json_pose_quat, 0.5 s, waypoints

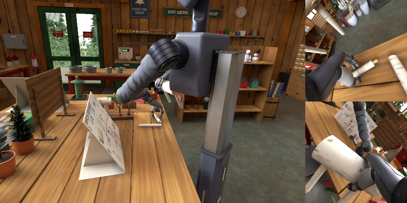R 394 -223 223, 2 -3 -100, 23 97 -3, 69, tips 16 6 125, 18 96 126, 4 84 126, -12 86 122, -28 102 103. L 390 -134 22, 0 0 -100, 47 88 0, 29, tips 15 -26 124, 24 -69 125, 6 -70 125, -10 -41 65, -21 -39 59. Base. Camera -374 806 562, 62 -72 -33, -75 -66 2
{"right": {"position": [0.394, -0.223, 0.223], "rotation": [0.009, 0.114, 0.993, -0.014], "gripper": 0.069, "thumb": [0.016, 0.006, 0.125], "index": [0.018, 0.096, 0.126], "middle": [0.004, 0.084, 0.126], "ring": [-0.012, 0.086, 0.122], "little": [-0.028, 0.102, 0.103]}, "left": {"position": [0.390, -0.134, 0.022], "rotation": [0.002, 0.244, 0.970, -0.001], "gripper": 0.029, "thumb": [0.015, -0.026, 0.124], "index": [0.024, -0.069, 0.125], "middle": [0.006, -0.070, 0.125], "ring": [-0.010, -0.041, 0.065], "little": [-0.021, -0.039, 0.059]}, "base": [0.000, 0.000, 0.000]}

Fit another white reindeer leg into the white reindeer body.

{"right": {"position": [0.393, -0.223, 0.225], "rotation": [0.007, 0.114, 0.993, -0.014], "gripper": 0.054, "thumb": [0.018, 0.045, 0.121], "index": [0.017, 0.076, 0.128], "middle": [0.004, 0.070, 0.122], "ring": [-0.012, 0.081, 0.121]}, "left": {"position": [0.391, -0.134, 0.016], "rotation": [0.003, 0.244, 0.970, -0.001], "gripper": 0.023, "thumb": [0.015, -0.028, 0.124], "index": [0.024, -0.065, 0.125], "middle": [0.006, -0.065, 0.125], "ring": [-0.010, -0.040, 0.066], "little": [-0.021, -0.039, 0.060]}}
